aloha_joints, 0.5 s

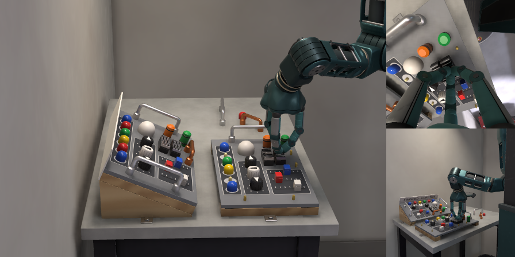R joints -65 -14 119 -42 -108 -93, 230 153 926, 0 0 -100, -82 57 0, 0, tips 0 -8 153, 7 4 153, -7 4 154. Torso joints 826. Base. Camera -84 1463 1546, 34 -85 -40, -93 -38 1
[-1.128, -0.241, 2.080, -0.732, -1.880, -1.626, 0.00, 0.000, -0.008, 0.153, 0.007, 0.004, 0.153, -0.007, 0.004, 0.154, 0.826, 0.000, 0.000, 0.000]

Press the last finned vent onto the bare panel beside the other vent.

[-1.121, -0.241, 2.016, -0.719, -1.830, -1.590, 0.00, 0.000, 0.002, 0.148, -0.003, -0.002, 0.147, 0.005, -0.003, 0.146, 0.825, 0.000, 0.000, 0.000]
